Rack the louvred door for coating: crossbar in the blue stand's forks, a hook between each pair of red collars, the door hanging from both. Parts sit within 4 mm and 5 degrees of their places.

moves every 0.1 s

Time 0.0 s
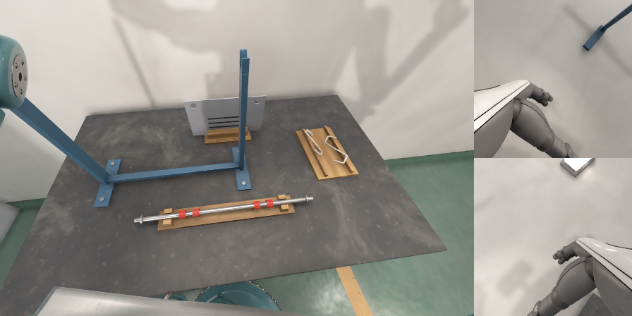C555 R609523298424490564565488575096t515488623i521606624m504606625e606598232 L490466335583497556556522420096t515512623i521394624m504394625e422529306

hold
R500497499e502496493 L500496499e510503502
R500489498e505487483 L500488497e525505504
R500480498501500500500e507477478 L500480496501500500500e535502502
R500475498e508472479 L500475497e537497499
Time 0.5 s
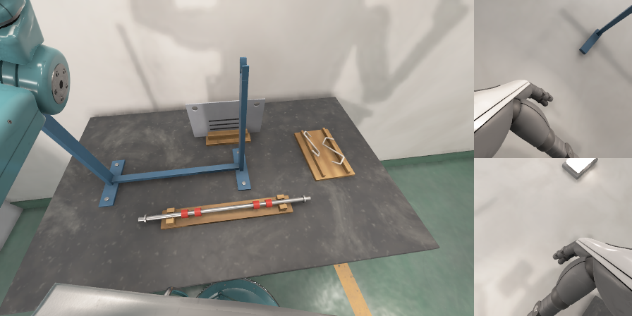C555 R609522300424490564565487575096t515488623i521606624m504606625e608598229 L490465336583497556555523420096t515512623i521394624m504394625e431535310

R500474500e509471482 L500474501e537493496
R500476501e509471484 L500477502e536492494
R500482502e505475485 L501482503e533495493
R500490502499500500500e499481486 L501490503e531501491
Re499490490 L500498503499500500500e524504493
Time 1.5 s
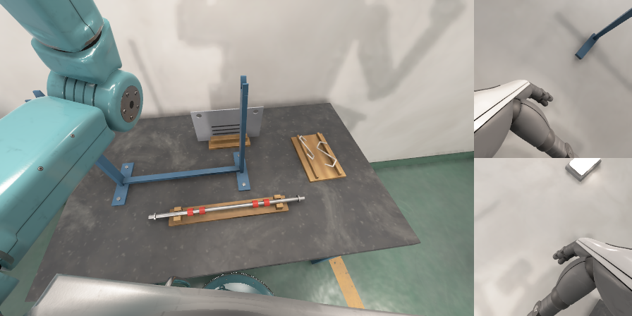C555 R609523306424490564565488575096t515488623i521606624m504606625e612594224 L491466342583498556555522419096t515512623i521394624m504394625e452544311

B493499514
B485498529
B476497544
B469496556
B465495564
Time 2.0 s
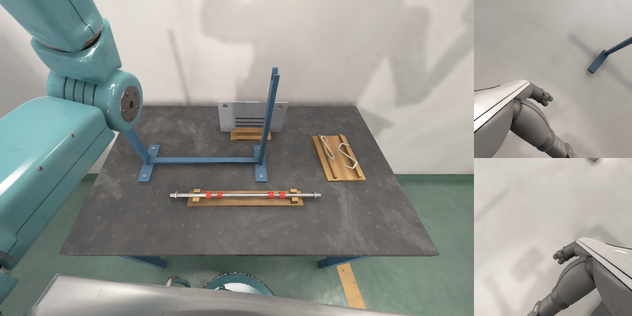C555 R609523306424490564564488576096t515488623i521606624m504606625e613594223 L491466342583498556555522419096t515512623i521394624m504394625e455544314

B464494568
R501500500 L501500500 B465494567
B467494562
B472495553
B479497541
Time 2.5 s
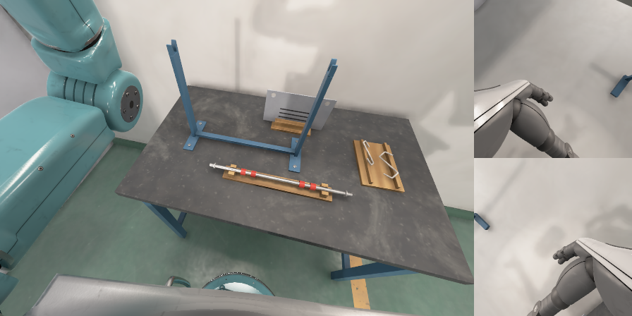C555 R610523306424490564564488576096t515488623i521606624m504606625e612594224 L491466342583498556555522419096t515512623i521394624m504394625e454544313

B487499526
hold
hold
hold
hold
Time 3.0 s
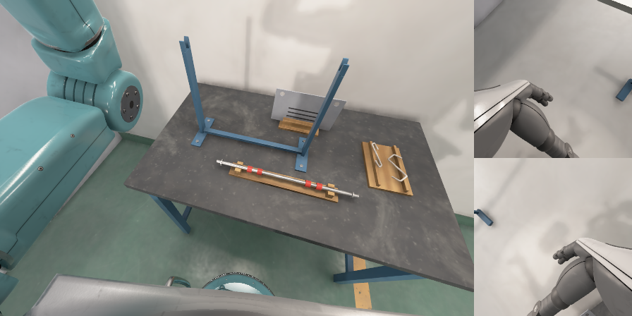C555 R610523306424490564565488575096t515488623i521606624m504606625e612594223 L491466343583498556555522419096t515512623i521394624m504394625e452544310

hold
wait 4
Ri501500500m501500500
Ri502500500m502500500
hold
hold
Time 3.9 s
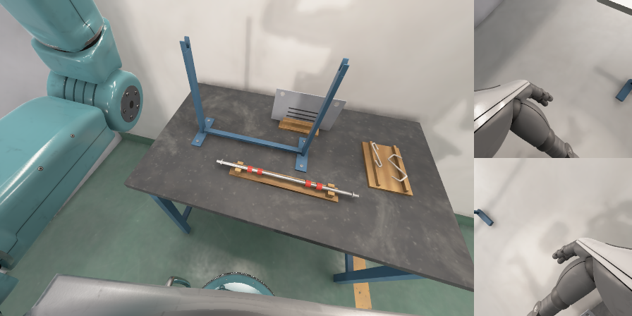C555 R610523306424490564565488575096t515488623i524605624m506606625e612594224 L491466343583498556555522419096t515512623i521394624m504394625e452544311

hold
Ri501500500
hold
R499501501t500502501i501494501m500497500
R496504505498499497500t500508501i500489501m500492500
R491508511496499494500t500512501i500486501m500488500
R485514519493498490500t500513501i500488500m500488500
R479520525491498487500t500510501i500489500m500488500
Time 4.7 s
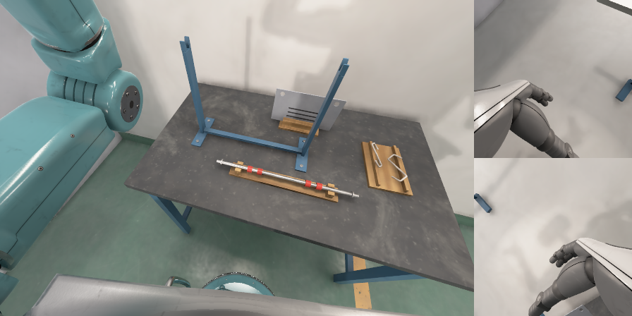C555 R604528312422504562561487578076t515501626i524589626m506594625e615592224 L491466343583498556555522420096t515512623i521394624m504394625e452544311

R475524528489498485500t500505499i500489500m501488500
R473526529488497483500t500502498i500488500m501488500
R472528529487497483500t500507499i500488500m500488500
R471529528487498483500t500510500i500488500m500488500
R469530526488498483500t500511500i500495500m500489500
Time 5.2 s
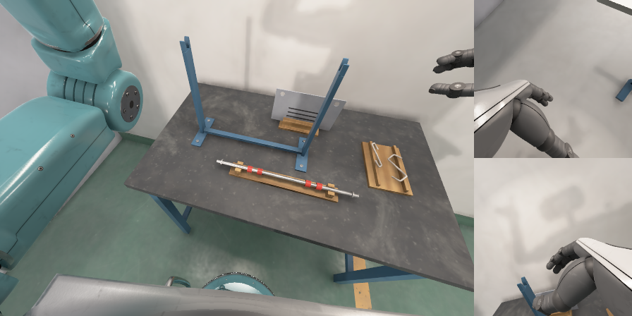C555 R589545327426541553553487584048t515511625i524572626m506575625e625581228 L491466343583498556555522420096t515512623i521394624m504394625e452544311

R468531524488498482500t500511500i500496500m500495500
R468533521488498482500t500511500m500496500e509480530
R468534518489499483500t500502499i500496499m500498499
R466535515489499483500t501513497i499491498m500491497
R465537511490499483500t500503500i500499500m500499500
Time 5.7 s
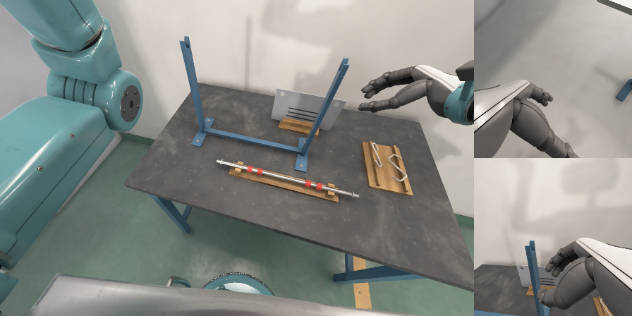C555 R574562335441570541547489587032t515521624i524567625m507568624e627573245 L491466342583498556555522420096t515512623i521394624m504394625e452544311

R466540506491499483500t500508499i500498500m500497500
R467542501493499482500t501517496i499494498m499494498
R468544497495499482500t499499501i500503501m500502501
R468545493496499482500i500505501
R470546490497498482500
